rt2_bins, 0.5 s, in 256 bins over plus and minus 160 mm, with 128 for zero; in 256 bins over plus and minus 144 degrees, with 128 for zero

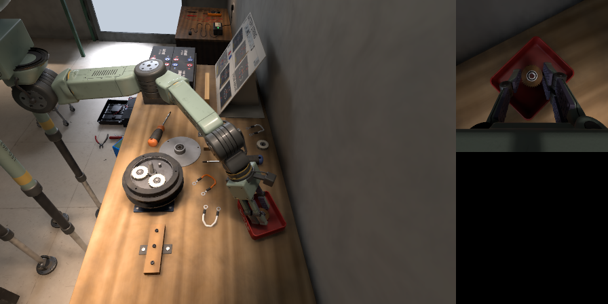R 845 -450 31, 42 -30 -86, -59 -81 0, 41. Camera 649 -766 636, 18 66 -73, 98 -19 7

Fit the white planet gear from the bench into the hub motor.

0 128 128 128 128 128 128 140
